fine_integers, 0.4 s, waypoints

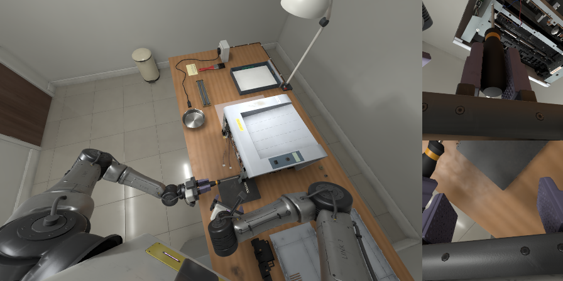R 234 -42 195, 47 -1 -88, -2 -100 0, 94. L 279 72 134, 63 -78 0, 70 57 -43, 24. Base. Head 24 66. Camera 215 24 826, 37 17 -91, 41 -91 0
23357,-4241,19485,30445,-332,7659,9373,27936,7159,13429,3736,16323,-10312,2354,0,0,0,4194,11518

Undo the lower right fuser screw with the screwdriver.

23314,-4174,19472,30451,-334,7653,9373,27575,7317,13343,9308,12851,-4131,28,2,-4,0,4176,11514
